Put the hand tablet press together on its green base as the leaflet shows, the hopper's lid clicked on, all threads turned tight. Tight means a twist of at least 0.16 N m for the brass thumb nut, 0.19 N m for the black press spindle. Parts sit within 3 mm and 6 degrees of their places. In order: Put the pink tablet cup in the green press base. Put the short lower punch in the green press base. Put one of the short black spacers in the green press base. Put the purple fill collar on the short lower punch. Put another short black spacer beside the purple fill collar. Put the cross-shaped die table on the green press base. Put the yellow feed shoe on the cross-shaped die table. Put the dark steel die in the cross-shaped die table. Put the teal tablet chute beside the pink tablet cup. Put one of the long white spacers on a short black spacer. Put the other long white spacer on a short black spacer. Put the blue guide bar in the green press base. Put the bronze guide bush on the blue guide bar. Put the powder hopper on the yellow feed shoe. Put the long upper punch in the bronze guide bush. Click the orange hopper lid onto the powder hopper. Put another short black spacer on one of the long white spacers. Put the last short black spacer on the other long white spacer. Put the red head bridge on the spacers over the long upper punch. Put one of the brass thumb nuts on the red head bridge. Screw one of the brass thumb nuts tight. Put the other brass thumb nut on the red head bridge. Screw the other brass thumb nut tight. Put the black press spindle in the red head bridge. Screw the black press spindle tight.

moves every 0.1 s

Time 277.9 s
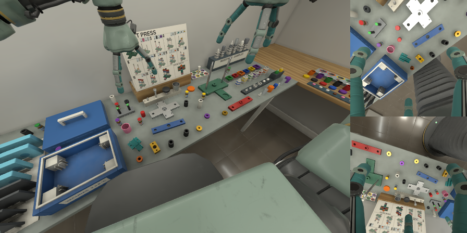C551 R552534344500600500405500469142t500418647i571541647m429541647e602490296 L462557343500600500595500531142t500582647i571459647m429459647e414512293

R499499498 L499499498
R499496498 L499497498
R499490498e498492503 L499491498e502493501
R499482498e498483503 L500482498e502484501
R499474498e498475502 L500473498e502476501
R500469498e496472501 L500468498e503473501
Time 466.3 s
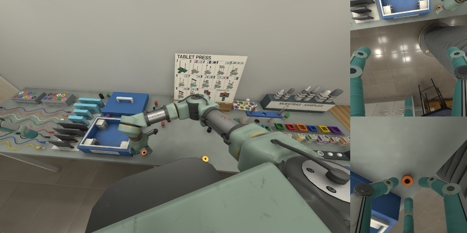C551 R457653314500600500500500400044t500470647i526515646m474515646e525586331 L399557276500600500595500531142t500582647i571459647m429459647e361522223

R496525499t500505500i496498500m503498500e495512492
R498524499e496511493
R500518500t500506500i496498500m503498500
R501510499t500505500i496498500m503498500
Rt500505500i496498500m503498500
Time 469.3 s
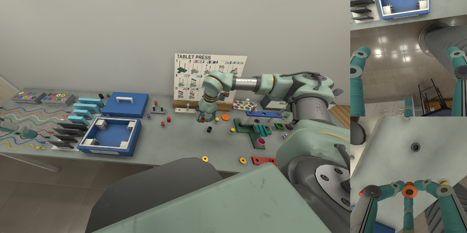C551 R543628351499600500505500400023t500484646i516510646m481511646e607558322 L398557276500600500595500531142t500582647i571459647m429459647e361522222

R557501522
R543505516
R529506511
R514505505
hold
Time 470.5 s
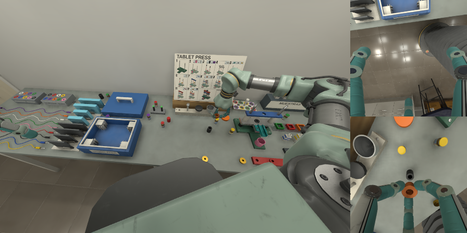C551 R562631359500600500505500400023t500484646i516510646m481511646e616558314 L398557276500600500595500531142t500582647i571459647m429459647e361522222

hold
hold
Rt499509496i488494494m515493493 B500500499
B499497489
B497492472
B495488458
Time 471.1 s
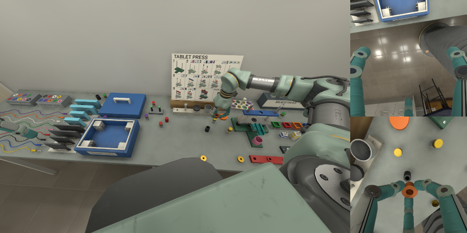C551 R563630359500600500505500400023t500484646i516510646m481511646e617558315 L399557276501600500595500531142t500582647i571459647m429459647e362522223

B495487456
B496490467
B498495485
R495497498
hold
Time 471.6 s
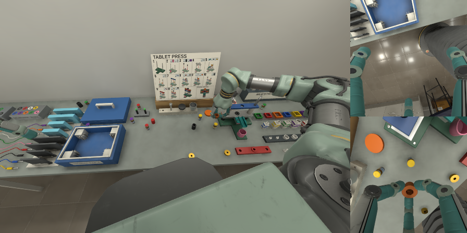C551 R561631358499600500505500400023t500484646i517510646m481511646e613558314 L398556276499600500595501531142t500582647i571459647m429459647e358522222

hold
hold
hold
R505500499
hold
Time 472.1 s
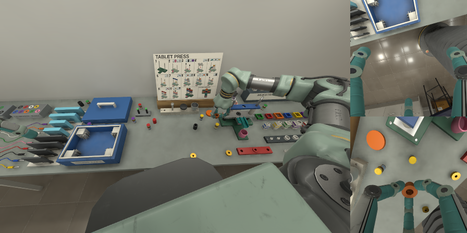C551 R562631358500600500505500400023t500484646i517510646m481511646e616558314 L398557276500600500595500531142t500582647i571459647m429459647e361522222

hold
hold
R499497498
R505492497
R514486496t499508496i488495495m515492492
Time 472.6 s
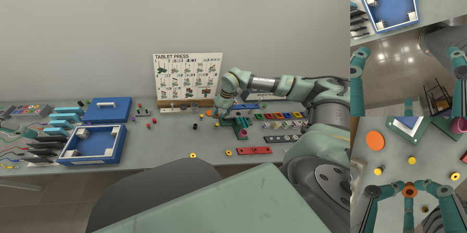C551 R563630358500600500505500400023t500484646i517510646m481511646e617557314 L398557276500600500595500531142t500582647i571459647m429459647e361522222

R527480494
R539476493
R551474493
R559474496
R563478503
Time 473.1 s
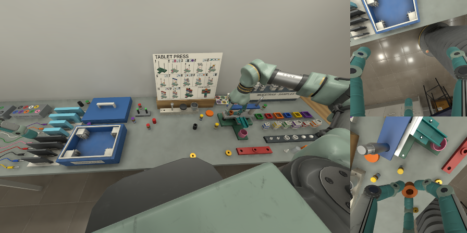C551 R581620356500600500505500400023t500484646i517510646m481511646e626552302 L398557276500600500595500531142t500582647i571459647m429459647e360522222

R562483511
R554489521
R544495528
R530501535
R519505538
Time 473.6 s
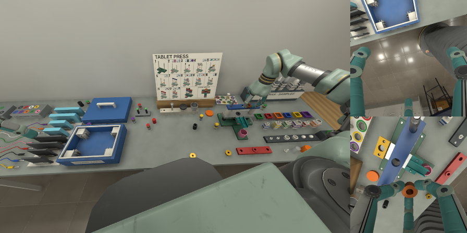C551 R605616367499600500505500400023t500484646i517510646m481511646e627551300 L398557277500600500595500531142t500582647i571459647m429459647e360522223

R509507533
R503506524
R500502512
R499499504
hold
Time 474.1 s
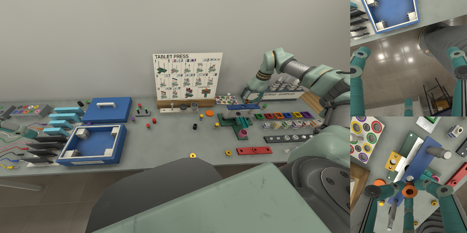C551 R608619377500600499505499400023t500483646i517510646m481511646e622553308 L398557276500600500595500531142t500582647i571459647m429459647e360522222

hold
hold
R499505499
R500512498
R500515498
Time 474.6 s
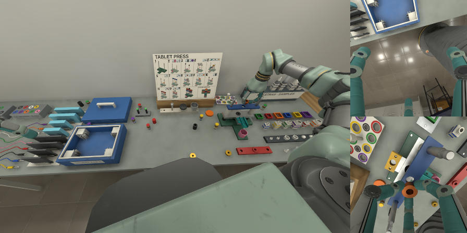C551 R608621377500600500505500400023t500483646i517510646m481511646e621553308 L398557276500600500595500531142t500582647i571459647m429459647e360522222

R500512498501500500500
R499508498
R500507498
R500506498
R500506498
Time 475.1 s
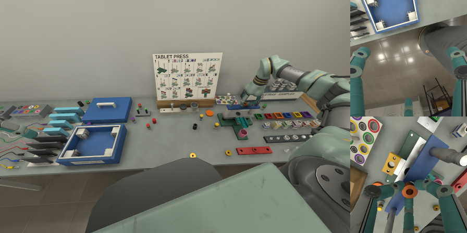C551 R608626377500600501505501400023t500483646i517510646m482511645e621555308 L398557276500600500595500531142t500582647i571459647m429459647e360522223

R499506498
hold
hold
Rt499509497i486496494m512493495
hold
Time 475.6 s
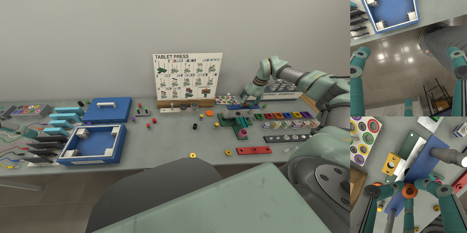C551 R608626377500600501505501400023t500483646i518510646m483511644e621556309 L398557277500600500595500531142t500582647i571459647m429459647e361522223

R499502498
R499498498
R499494498
R499490499
R499488499501500500500
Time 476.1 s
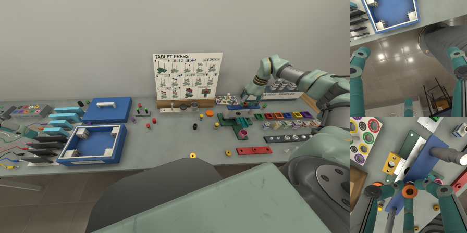C551 R608625377500600500505500400023t500483647i517510646m482511645e621555308 L398557277500600500595500531142t500582647i571459647m429459647e360522222

R500490498
R500494498
hold
hold
hold
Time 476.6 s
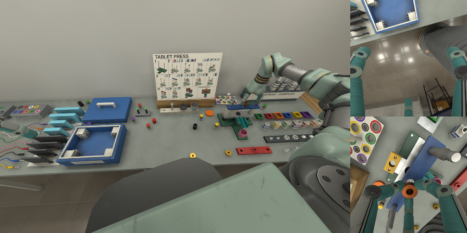C551 R608623377500600501505501400023t500483647i517511646m481511645e622554307 L398557276500600500595500531142t500582647i571459647m429459647e360522223

R499502499499500499500
R499505498
R499507498
R499506498
R499506499
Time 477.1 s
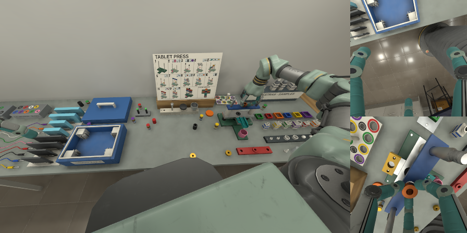C551 R607626377501600501505501400023t500483647i517511646m482511645e621555308 L398557276500600500595500531142t500582647i571459647m429459647e360522222

R500505498
R500505498
Rt499508496i486495493m512493495
hold
hold
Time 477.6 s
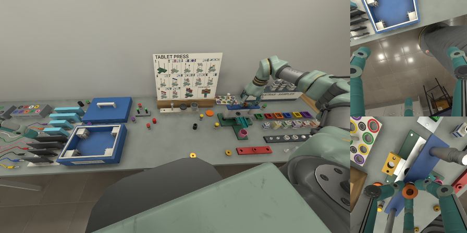C551 R608626377500600501505501400023t500483646i517510646m482511645e622556309 L398557277500600500595500531142t500582647i571459647m429459647e361522223

R499499499
R499494499
R499490499500500500500
R500488498t499508496m514492494
R500490498
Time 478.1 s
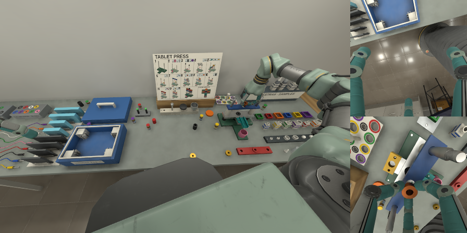C551 R607624377500600501505501400023t500483646i516511646m481511646e622555308 L398557276500600500595500531142t500582647i571459647m429459647e360522222

hold
hold
hold
hold
R501502499
R502505499
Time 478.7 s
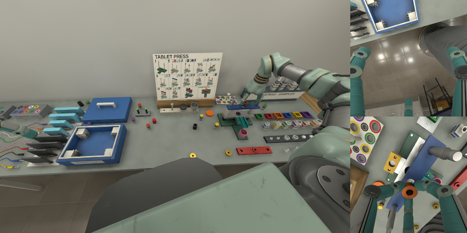C551 R608623377500600501505501400023t500483646i516511646m480511646e622554308 L398557276500600500595500531142t500582647i571459647m429459647e360522222

R501506499500500499500t499508496i488493494m515493493
R500506499
R500506498e497498505
R500506498e497499504
Rt499507497
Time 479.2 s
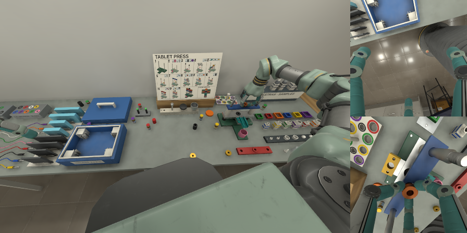C551 R608626377501600501505501400023t500484645i516511646m481512646e621554309 L398557276500600500595500531142t500582647i571459647m429459647e361522223

hold
hold
R500499499
R500494499500500500500t499507498
R499490498
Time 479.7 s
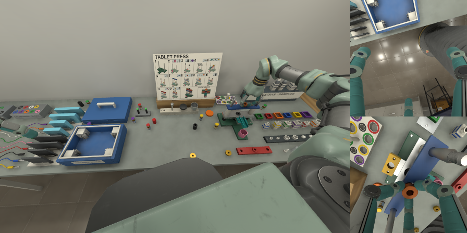C551 R608626377501600501505501400023t500483646i516511646m481511646e621554309 L398557277500600500595500531142t500582647i571459647m429459647e360522223

R499487498t499508497m516492492
R499489498
hold
hold
hold
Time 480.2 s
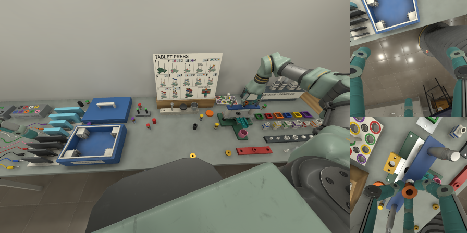C551 R608623377501600501505501400023t500483646i517510646m481511646e622553308 L398557276500600500595500531142t500582647i571459647m429459647e360522223

hold
R499502499
R499506498
R499507498
R499506498
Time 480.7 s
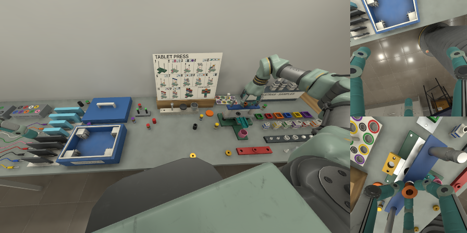C551 R608625377501600501505501400023t500483646i517510646m481511646e622554308 L398557276500600500595500531142t500582647i571459647m429459647e360522222

R499505499
R499506499
Rt499508496i487495495m514493494
R500504499499500500500
hold
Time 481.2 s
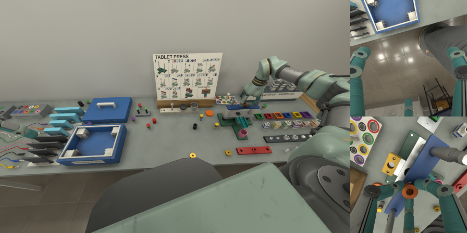C551 R608626378501600501505501400023t500483646i518510646m483511645e621555309 L398557277500600500595500531142t500582647i571459647m429459647e361522223

hold
R499503498
Rt499508497i485495494m512492495
hold
hold
R499498498
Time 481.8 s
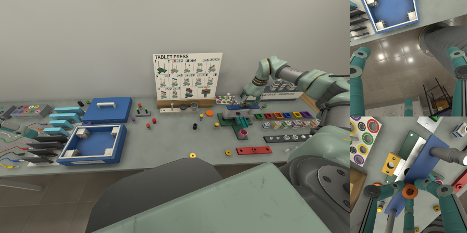C551 R608627378501600501505501400023t500483646i518510646m483511645e621555309 L398557277500600500595500531142t500582647i571459647m429459647e360522223

R499494499
R500491499
R500489499
R500490498501501500500t499509496i487496494m515492493
hold
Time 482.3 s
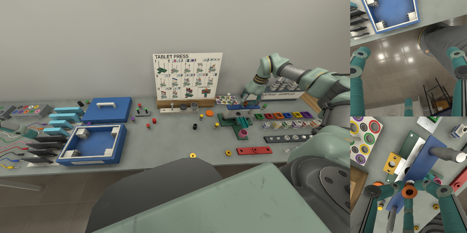C551 R607624377501600500504500400023t500483646i516510646m481511646e621554308 L398557276500600500595500531142t500582647i571459647m429459647e360522222

hold
Rt499508496i488495494m514493493
hold
hold
R501502499
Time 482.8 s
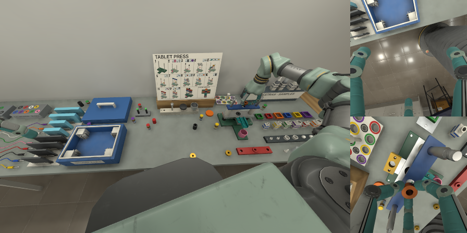C551 R607623377501600501504501400023t500483646i516511646m481511646e622554308 L398557276500600500595500531142t500582647i571459647m429459647e360522222

R502505498499500501500
R501506497
R500505498
R500505499
R500505499
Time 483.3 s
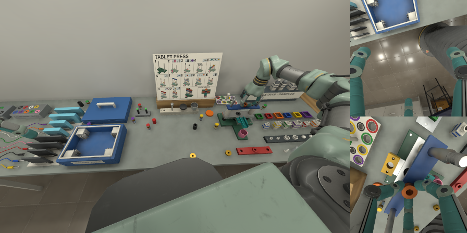C551 R608626377500600500504500400023t500483646i516511646m481511646e621555308 L398557276500600500595500531142t500582647i571459647m429459647e360522222

R499503498
hold
hold
R500499499
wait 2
Rt499507497i490495495m513494494
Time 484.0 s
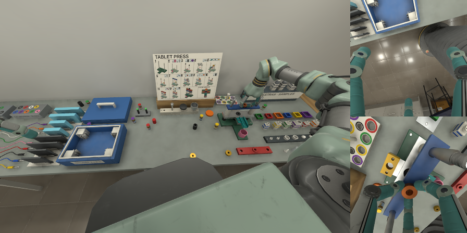C551 R608628377500600500504500400023t500483646i516511646m481511646e621555309 L398557276500600500595500531142t500582647i571459647m429459647e360522223

Rt500503499i496498498m505498498
Rt500499500i501500500m499500500
R500497499
R500490498t500498500i501501500m499501500
R499480499500502500500t500500499i500501500
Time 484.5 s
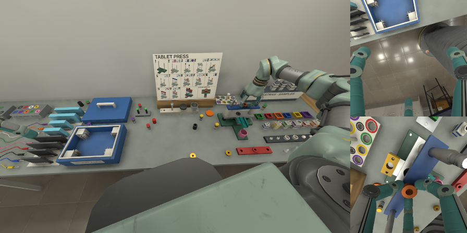C551 R608626377500600500504500400027t500481646i518511646m479512646e621555308 L398557276500600500595500531142t500582647i571459647m429459647e360522222

R496465499500505500500t500497500i503502500m497502500
R492455500500508500500t500494500i504502500m496502500
R483451502500511500500t500486500i510505500m490506500
R473454505500513500500t500494500i504501500m497502500
R461465508500514500500t500491500i509504500m493504500
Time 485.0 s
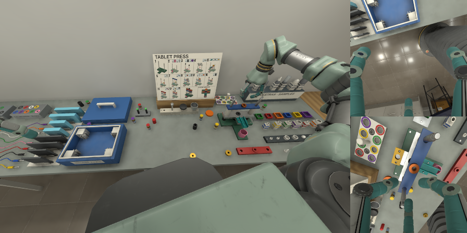C551 R601606379500600500488500401044t500470646i525515646m472516646e620549310 L398557276500600500595500531142t500582647i571459647m429459647e360522223

R452477510500516499500i505503500m497502500
R442493512500518499500t500493500i507504500m496503500
R436506513500521500500
R434520514500522500500t500497500m498501500
R435527514500523500500
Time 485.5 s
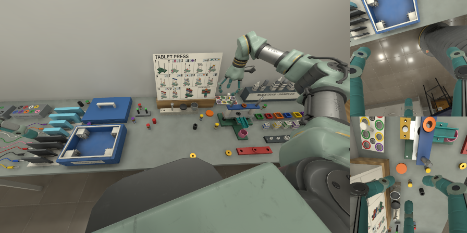C551 R573608385501600500457500410059t500463646i532519646m468519646e609549321 L398557276500600500595500531142t500582647i571459647m429459647e361522222

R438534514500523500500
R441537514500523501500
R444541514500522501500
R447542514501520500500
R453541513501516500500
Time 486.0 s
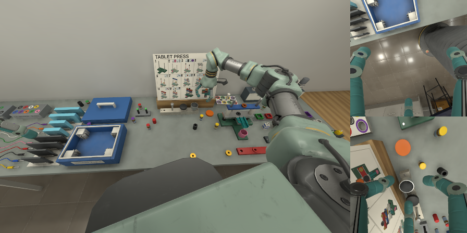C551 R546627392500600499429500430060t500462646i533519646m467519646e588561333 L398557276500600500595500531142t500582647i571459647m429459647e361522222

R461537511501513500500
R474529509501509500500
R484521506501506500500
R493511503
hold
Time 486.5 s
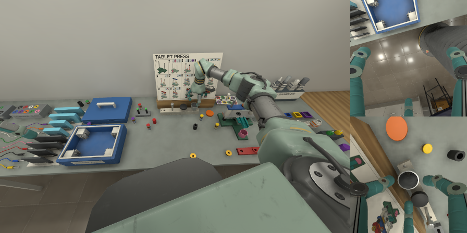C551 R536638396501600500421500438060t500462646i533519646m467519646e574569337 L399557276500600500595500531142t500582647i571459647m429459647e361522222

hold
hold
hold
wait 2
R502498499
hold
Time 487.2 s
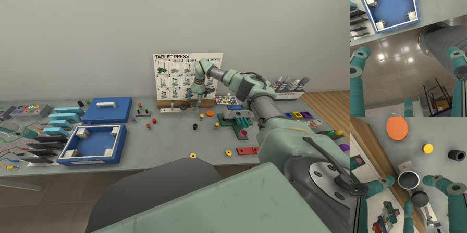C551 R536638396500600500421500438060t500462646i533519646m467519646e574569337 L399557276500600500595500531142t500582647i571459647m429459647e361522222

R502498499
hold
hold
R499506499
R498514499
R498523498
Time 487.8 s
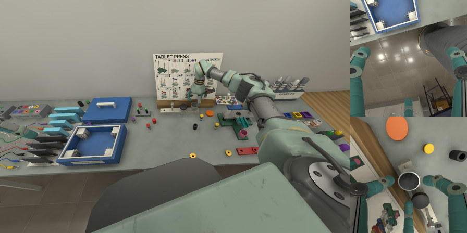C551 R536640396500600500421500438060t500462646i533519646m467519646e573570337 L399557276500600500595500531142t500582647i571459647m429459647e361522222

R499526499t500504500i497498500m503498500
R500523498m504498500
R501518498t500504500i496498500
R501509499t500504500i497498500m504498500
Rt500504500i497498500
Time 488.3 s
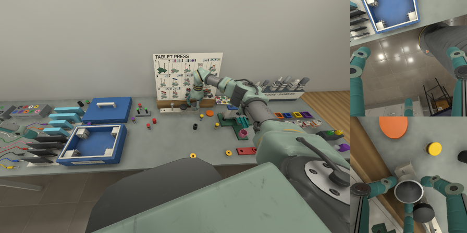C551 R536651396500600500421500438051t500467646i529517646m471517646e570576336 L399557276500600500595500531142t500582647i571459647m429459647e361522222

Rt500504500i497498500m504498500
Rt500501500m502499500
Rt500504498i493496498m506496498
Rt500508497i489494496m511494496
Rm511494496
R501497498
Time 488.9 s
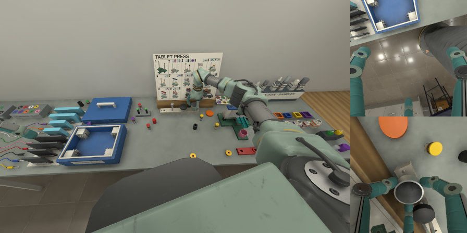C551 R536651396500600500421500438047t500469646i527516646m473516646e570576336 L399557276500600500595500531142t500582647i571459647m429459647e361522222

R501489498
R501480499
R501468499500499500500
R504461498500497500500
R513460497500494501500
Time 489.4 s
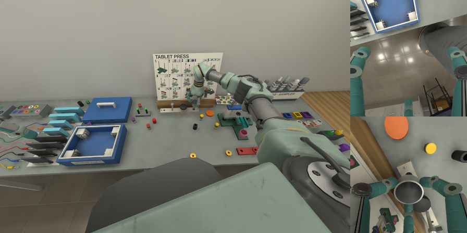C551 R536641396501600500422501437047t500469646i527516646m473516646e573571337 L399557276500600500595500531142t500582647i571459647m429459647e361522222

R524464496500490501500
R542469496499484500500
R556473495499479500500
R566478494500475500500
R570481493500472500500
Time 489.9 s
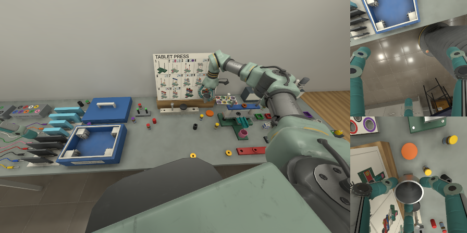C551 R556627395500600500442500419047t500469646i527516646m473516646e590561333 L399557276500600500595500531142t500582647i571459647m429459647e361522222

R571484493500470500500
R571486493500470500500
R571490493500471500500
R570493493500473500500
R564496494500477500500
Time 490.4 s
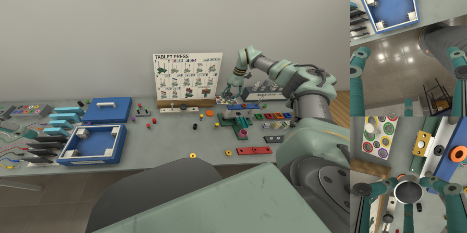C551 R589622392500600500485500401047t500469646i527516646m473516646e605556324 L398557276500600500595500531142t500582647i571459647m429459647e360522222

R555499495500482500500
R540503496500488499500
R526506496500492499500
R513505497
hold
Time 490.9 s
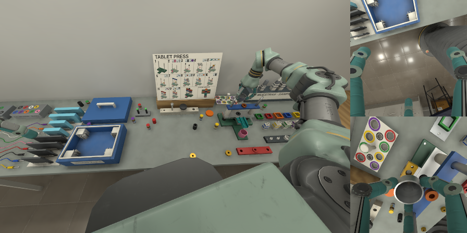C551 R607624391500600500504499400047t500469646i527516646m473516646e609556321 L398557276500600500595500531142t500582647i571459647m429459647e360522222

hold
hold
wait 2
R498498498
hold
hold
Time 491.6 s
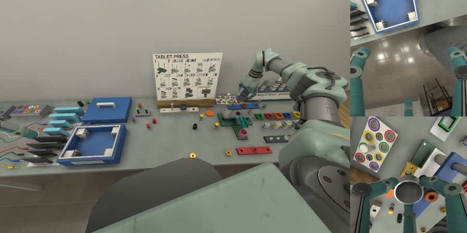C551 R607624391500600500504500400047t500469646i527516646m473516646e609556321 L398557276500600500595500531142t500582647i571459647m429459647e360522222

hold
R499507498
R499516498
R499520498
R499516499501500500500
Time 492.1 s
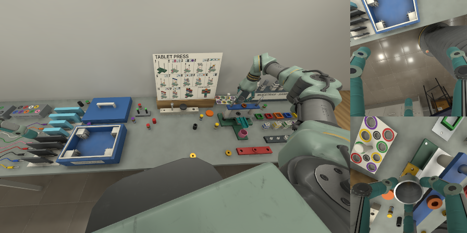C551 R607630391500600500505500400047t500469646i527516646m473516646e608558321 L398557276500600500595500531142t500582647i571459647m429459647e360522222

R500511499
R499509498
R499508498
R499509498
hold
